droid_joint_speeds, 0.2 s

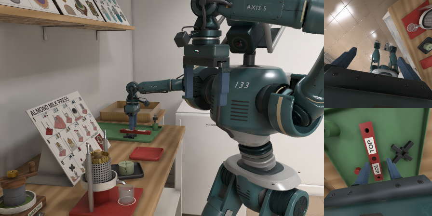R joints 100 124 -102 87 -95 85 9, 130 -688 44, 2 0 -100, 70 71 1, 44. L joints 149 39 -117 100 135 -97 53, 375 182 362, 0 0 -100, 0 -100 0, 110. Torso joints 411. Base. Camera 843 736 491, -52 -83 -21, -85 53 0

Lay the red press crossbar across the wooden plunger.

[0.05, -0.03, -0.04, -0.19, 0.01, 0.01, -0.04, 0.60, 0.00, 0.00, 0.00, 0.00, 0.00, -0.01, 0.00, 0.00, -0.002, 0.000, 0.000, 0.00]
